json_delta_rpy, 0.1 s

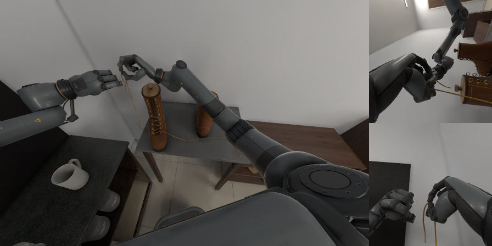R 646 99 392, -4 98 -18, 52 18 83, 0, tips 17 38 108, 24 51 109, 6 45 65, -13 42 58. L 606 116 365, 65 -66 -37, 44 73 -53, 3, tips 17 -32 107, 25 -60 109, 6 -44 75, -13 -40 67. Base. Camera 125 -20 631, 62 -17 -76, -27 -96 0

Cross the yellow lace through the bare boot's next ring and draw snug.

{}
